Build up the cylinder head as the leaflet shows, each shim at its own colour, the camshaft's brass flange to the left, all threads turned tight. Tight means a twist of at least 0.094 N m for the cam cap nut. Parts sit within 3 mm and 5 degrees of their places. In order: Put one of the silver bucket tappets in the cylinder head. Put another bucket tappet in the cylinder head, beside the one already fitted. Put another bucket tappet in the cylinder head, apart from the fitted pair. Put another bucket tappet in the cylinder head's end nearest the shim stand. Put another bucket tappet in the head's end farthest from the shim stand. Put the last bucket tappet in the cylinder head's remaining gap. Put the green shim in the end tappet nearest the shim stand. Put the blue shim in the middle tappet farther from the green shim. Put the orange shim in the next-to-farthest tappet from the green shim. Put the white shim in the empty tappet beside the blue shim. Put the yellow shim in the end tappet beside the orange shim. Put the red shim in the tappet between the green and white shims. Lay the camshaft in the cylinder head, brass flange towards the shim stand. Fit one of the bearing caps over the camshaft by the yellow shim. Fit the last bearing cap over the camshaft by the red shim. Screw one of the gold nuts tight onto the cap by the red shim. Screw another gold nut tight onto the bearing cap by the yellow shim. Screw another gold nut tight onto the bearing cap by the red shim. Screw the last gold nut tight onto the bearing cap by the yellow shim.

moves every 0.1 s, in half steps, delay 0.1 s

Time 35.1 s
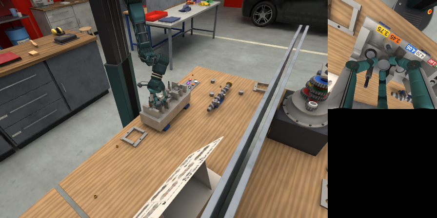C541 R479663454501600502560498580031t500478652i522513652m479512652e463619526

Rt500490500i507504500m493504500
Ri505503500m495503500
Ri505503501
Rt500498500i504502501m497502500
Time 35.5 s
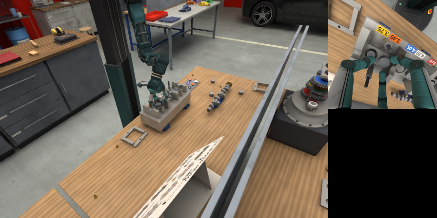C541 R479662454501600502560498580046t500469653i527516652m473515652e463619526

R500500502i504502501
R500498502
R500490500i504502501m498501501
R500482500
R502470502i501501501m500500501
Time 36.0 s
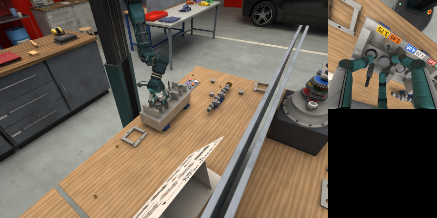C541 R479661454501600502560497580051t500468653i530518653m471517652e463619525

R507460505498498500500i498499500m501499500
R526454517498494500500i497498500
R548452530498492502500i497498499
R557458535498492502500
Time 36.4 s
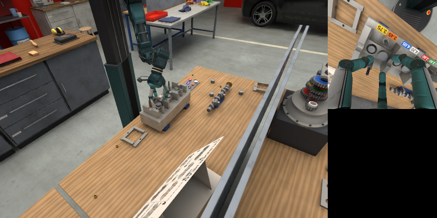C541 R485651457501600501557499582049t500468653i529517653m472516653e466619525

R555468533498494502500
R535482521
R513494506
hold
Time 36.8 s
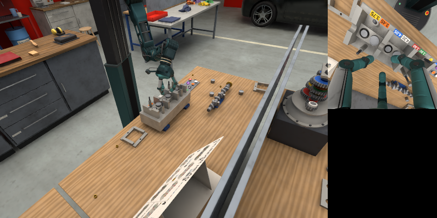C541 R493646462499600499555501584048t500468653i528516652m472516653e469618526

hold
hold
R500500502
B502500502
